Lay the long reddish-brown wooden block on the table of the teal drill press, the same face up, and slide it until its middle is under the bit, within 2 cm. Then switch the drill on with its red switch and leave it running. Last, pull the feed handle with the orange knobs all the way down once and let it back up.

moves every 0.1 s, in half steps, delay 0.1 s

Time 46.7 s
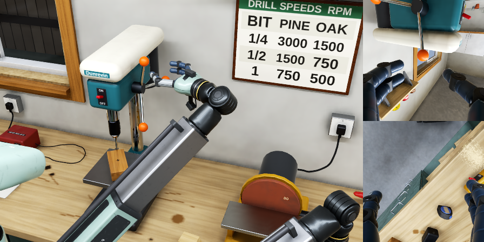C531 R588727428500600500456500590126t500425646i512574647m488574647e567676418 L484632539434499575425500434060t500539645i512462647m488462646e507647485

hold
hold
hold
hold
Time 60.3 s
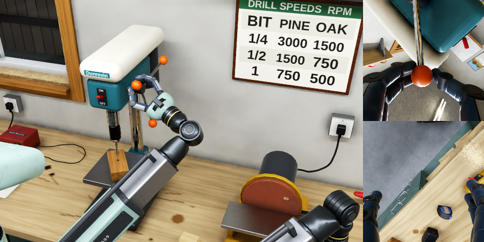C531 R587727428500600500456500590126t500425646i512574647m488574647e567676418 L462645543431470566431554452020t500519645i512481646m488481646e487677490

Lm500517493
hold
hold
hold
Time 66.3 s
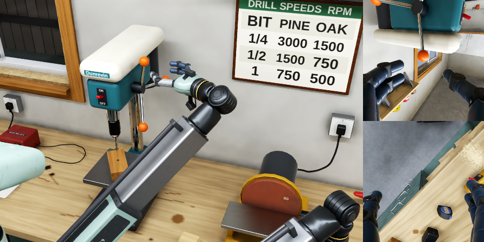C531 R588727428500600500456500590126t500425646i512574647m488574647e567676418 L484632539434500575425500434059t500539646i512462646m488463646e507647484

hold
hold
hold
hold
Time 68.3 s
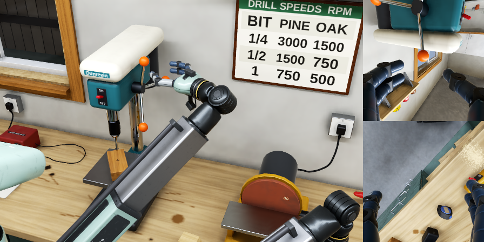C531 R588727428500600500456500590126t500425646i512574647m488574647e567676418 L484632539434501575425500434059t500539646i512462646m488463646e507647484

hold
hold
hold
hold
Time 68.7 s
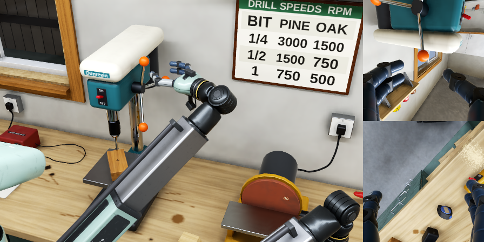C531 R588727428500600500456500590126t500425646i512574647m488574647e567676418 L484632539434501575425500434059t500539646i512462646m488463646e507647484

hold
hold
hold
hold
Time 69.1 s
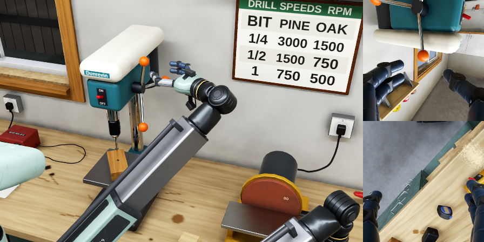C531 R588727428500600500456500590126t500425646i512574647m488574647e567676418 L484632539434501575425500434059t500539646i512462646m488463646e507647484

hold
hold
hold
hold
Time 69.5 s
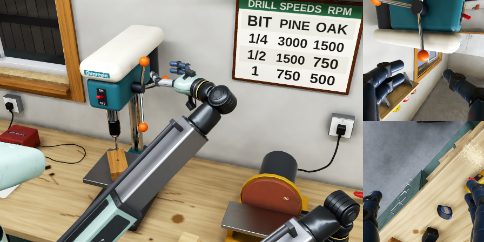C531 R588727428500600500456500590126t500425646i512574647m488574647e567676418 L484632539434501575425500434059t500539646i512462646m488463646e507647484

hold
hold
hold
hold
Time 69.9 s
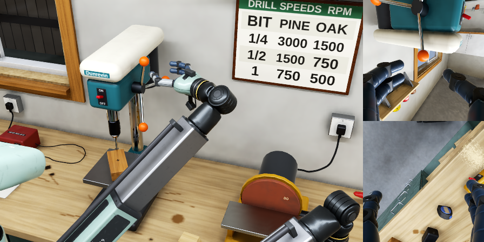C531 R588727428500600500456500590126t500425646i512574647m488574647e567676418 L484632539434501575425500434059t500539646i512462646m488463646e507647484

hold
hold
hold
hold
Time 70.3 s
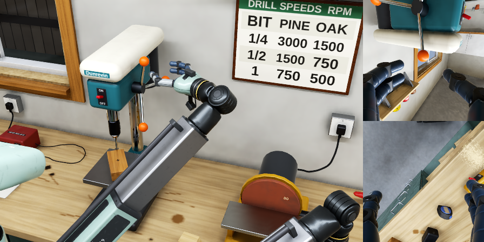C531 R588727428500600500456500590126t500425646i512574647m488574647e567676418 L484632539434501575425500434059t500539646i512462646m488463646e507647484

hold
hold
hold
hold
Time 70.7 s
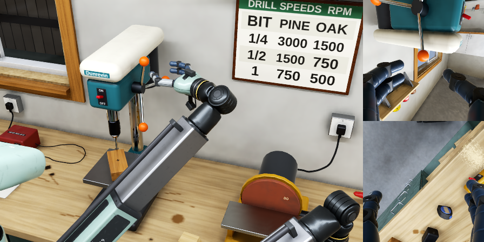C531 R588727428500600500456500590126t500425646i512574647m488574647e567676418 L484632539434501575425500434059t500539646i512462646m488463646e507647484

hold
hold
hold
hold
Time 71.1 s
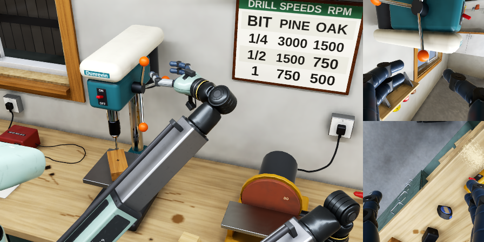C531 R588727428500600500456500590126t500425646i512574647m488574647e567676418 L484632539434501575425500434059t500539646i512462646m488463646e507647484

hold
hold
hold
hold
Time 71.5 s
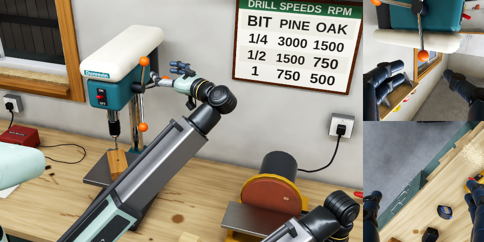C531 R588727428500600500456500590126t500425646i512574647m488574647e567676418 L484632539434501575425500434059t500539646i512462646m488463646e507647484

done
